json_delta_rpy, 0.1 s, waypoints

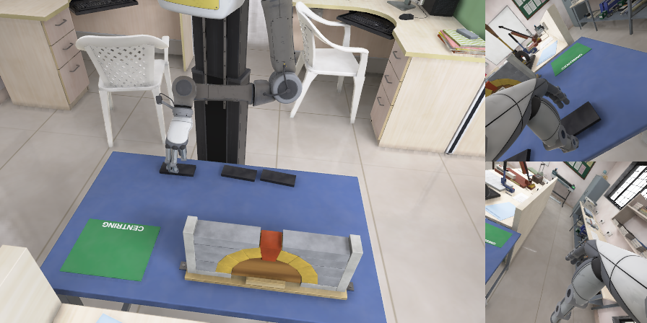R 488 -377 495, 0 0 -100, 100 0 0, 104, tips 9 -10 133, 25 112 135, 7 113 135, -11 113 131. L 424 98 44, 0 0 -100, -95 -30 0, 69, tips 12 -9 134, 26 -93 136, 7 -94 136, -11 -44 71. Base. Camera 1141 606 799, -70 -27 -66, -39 92 4

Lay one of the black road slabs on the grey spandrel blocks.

{"right": {"position": {"x": 0.0, "y": 0.1, "z": 0.0}, "rotation": {"roll": -0.1, "pitch": 0.0, "yaw": 0.0}}, "left": {"position": {"x": -0.1, "y": 0.3, "z": -1.5}, "rotation": {"roll": -0.1, "pitch": 0.0, "yaw": 0.0}, "grip": 0.67, "thumb": {"thumb_x": 0.2, "thumb_y": 0.4, "thumb_z": 0.0}, "index": {"index_x": 0.0, "index_y": 0.5, "index_z": 0.0}, "middle": {"middle_x": 0.0, "middle_y": 0.4, "middle_z": 0.0}, "ring": {"ring_x": 0.0, "ring_y": -0.1, "ring_z": -0.9}}, "base": {"forward": -0.1, "left": 0.0, "turn_left": 0.0}}
